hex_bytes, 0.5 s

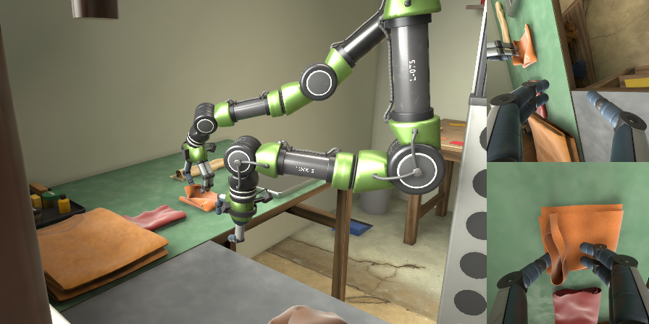R -149 487 1279, 8 99 -7, 75 -11 -65, 37, tips 0 -28 145, 12 26 147, -12 26 146. L -45 471 977, -28 71 65, 29 71 -65, 57, tips 0 38 145, 12 -36 147, -12 -37 146. Base. Camera 534, 0 30 95, 100 1 0

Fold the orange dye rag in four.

80C7C07CD8587EE81A7B38007558068008B17FF8008B37FF8008008008008008008B0800800800800800800800800800800800800
